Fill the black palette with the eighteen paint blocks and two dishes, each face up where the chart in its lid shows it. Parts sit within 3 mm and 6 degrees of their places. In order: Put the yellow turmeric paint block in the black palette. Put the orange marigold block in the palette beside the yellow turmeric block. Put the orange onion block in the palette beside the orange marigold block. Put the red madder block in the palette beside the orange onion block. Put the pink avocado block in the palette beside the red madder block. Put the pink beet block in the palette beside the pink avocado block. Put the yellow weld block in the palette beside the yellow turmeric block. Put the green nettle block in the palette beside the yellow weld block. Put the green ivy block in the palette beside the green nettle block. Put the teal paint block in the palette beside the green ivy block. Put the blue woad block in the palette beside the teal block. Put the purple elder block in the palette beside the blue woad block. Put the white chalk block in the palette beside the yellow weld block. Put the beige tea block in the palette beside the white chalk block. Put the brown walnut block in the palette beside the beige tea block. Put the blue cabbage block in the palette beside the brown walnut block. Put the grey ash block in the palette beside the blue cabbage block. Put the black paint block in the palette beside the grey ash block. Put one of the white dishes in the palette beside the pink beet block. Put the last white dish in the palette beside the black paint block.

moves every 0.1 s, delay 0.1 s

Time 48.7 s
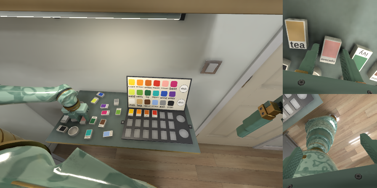C546 R569559268500600500591500458110e627525232 L416640333500600500600500500041e374545290 E524546

hold
hold
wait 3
L500493499
L501485500
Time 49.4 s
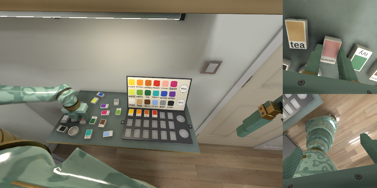C546 R569559268500600500591500458110e627525232 L416640334500600500600500500029e374545290 E524546

L504476500
L510472501
L524477502
L538485503
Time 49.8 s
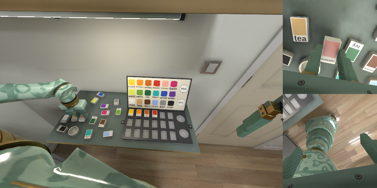C546 R569559268500600500591500458110e627525232 L418631334500600500600500500029e372544286 E524546

L552493504500501500500
L562498504500502500500
L566500504
L567500505500501499500
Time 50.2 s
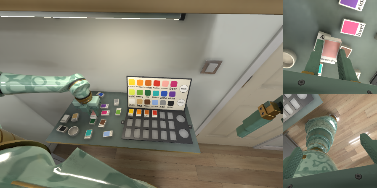C546 R569559268500600500591499458110e627525232 L438627335499600500600501499029e381543301 E524546

L566500504500501499500
L567500504500502499500
L566500504
L567500506500501499500
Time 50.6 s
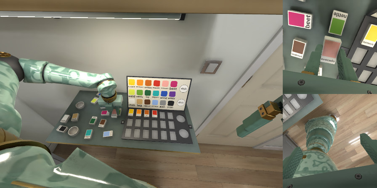C546 R569559268501600500591499458110e627525232 L466627336499600500600501497029e401545321 E524546

L565500506500501499500
L565500505
L566499505501501499500
L566499506501502499500
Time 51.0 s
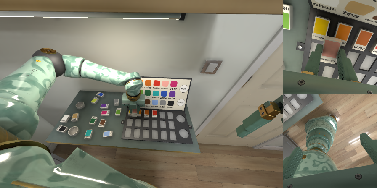C546 R569559268500600500591499458110e627525232 L495627338499600499600501496029e427548332 E524546

L565500506
L561500506
L549502505501501499500
L536505504
